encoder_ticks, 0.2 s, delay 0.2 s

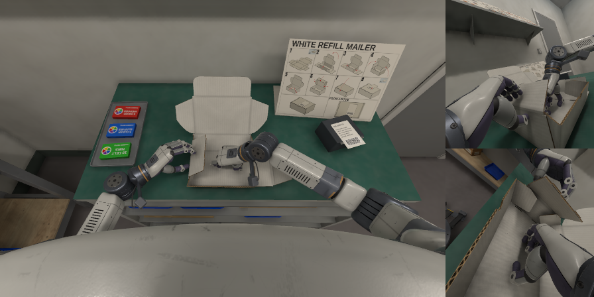R joints 25 28 -58 98 51 -54 -34, 425 -17 799, 9 -1 -100, 15 99 1, 30, tips 16 16 107, 16 77 107, 6 44 74, -10 40 66, -22 39 59. L joints -17 23 -6 103 115 -44 -80, 416 117 892, 31 -74 -59, -57 36 -74, 46, tips 13 -17 124, 21 -79 126, 4 -78 125, -12 -77 122, -28 -80 109. Torso joints 790. Base. Head 0 60. Camera 114 0 1485, 50 0 -86, 0 -100 0
2335,2372,1385,3168,2633,1437,1658,30,16,16,107,16,77,107,6,44,74,-10,40,66,-22,39,59,1856,2307,1985,3215,3358,1545,1133,46,13,-17,124,21,-79,126,4,-78,125,-12,-77,122,-28,-80,109,790,0,0,2048,2049,2730

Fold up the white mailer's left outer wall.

2333,2369,1382,3151,2638,1444,1647,32,16,16,107,15,81,109,6,44,75,-10,40,66,-21,39,59,1857,2318,2001,3189,3390,1521,1111,61,15,-8,124,21,-83,125,4,-83,125,-12,-84,122,-28,-86,109,790,0,0,2048,2049,2730
